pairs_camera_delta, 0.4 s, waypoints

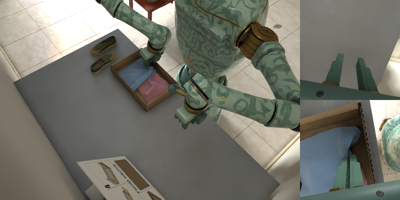R -16 -174 1148, -27 42 87, 77 -45 45, 3. L 135 80 836, -1 52 85, 80 -51 32, 25. Base. Camera 926, 2 -52 -85

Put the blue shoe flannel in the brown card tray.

R: position x=+3 y=-2 z=+5 rotation rx=+2.6 ry=+3.7 rz=-1.2 grip=+2 | L: position x=+0 y=+0 z=+0 | base forward=+0 left=+0 turn_left=+0.0
